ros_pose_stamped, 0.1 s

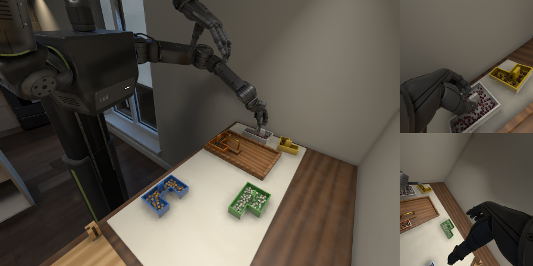R 446 2 452, 0 0 -100, 100 0 0, 81, tips 13 -10 103, 18 89 104, 3 90 105, -11 90 102, -24 88 86. L 648 357 96, 26 -13 -96, -46 -89 0, 24, tips 13 -21 105, 19 -57 105, 5 -58 105, -8 -34 55, -18 -32 50. Base. Camera 584 -480 534, -25 80 -54, 95 32 4
right_pose: {position: {x: 0.4462, y: 0.0018, z: 0.4522}, orientation: {x: -0.708, y: -0.706, z: 0.000, w: 0.000}}
right_gripper: {position: 0.0806}
right_thumb: {thumb_x: 0.0125, thumb_y: -0.0103, thumb_z: 0.1033}
right_index: {index_x: 0.0178, index_y: 0.0890, index_z: 0.1043}
right_middle: {middle_x: 0.0033, middle_y: 0.0896, middle_z: 0.1053}
right_ring: {ring_x: -0.0106, ring_y: 0.0899, ring_z: 0.1022}
right_little: {little_x: -0.0237, little_y: 0.0878, little_z: 0.0858}
left_pose: {position: {x: 0.6482, y: 0.3571, z: 0.0955}, orientation: {x: 0.961, y: -0.233, z: 0.143, w: 0.034}}
left_gripper: {position: 0.0236}
left_thumb: {thumb_x: 0.0131, thumb_y: -0.0212, thumb_z: 0.1049}
left_index: {index_x: 0.0195, index_y: -0.0571, index_z: 0.1051}
left_middle: {middle_x: 0.0055, middle_y: -0.0577, middle_z: 0.1054}
left_ring: {ring_x: -0.0079, ring_y: -0.0335, ring_z: 0.0550}
left_little: {little_x: -0.0176, little_y: -0.0324, little_z: 0.0497}
base: {forward: 0.0000, left: 0.0000, turn_left: 0.000}

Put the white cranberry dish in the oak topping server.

right_pose: {position: {x: 0.4460, y: 0.0020, z: 0.4522}, orientation: {x: -0.708, y: -0.706, z: -0.001, w: 0.001}}
left_pose: {position: {x: 0.6591, y: 0.3664, z: 0.0864}, orientation: {x: 0.970, y: -0.187, z: 0.153, w: 0.028}}
left_gripper: {position: 0.0241}
left_thumb: {thumb_x: 0.0130, thumb_y: -0.0213, thumb_z: 0.1049}
left_index: {index_x: 0.0195, index_y: -0.0570, index_z: 0.1051}
left_middle: {middle_x: 0.0054, middle_y: -0.0574, middle_z: 0.1055}
left_ring: {ring_x: -0.0080, ring_y: -0.0339, ring_z: 0.0549}
left_little: {little_x: -0.0174, little_y: -0.0324, little_z: 0.0496}
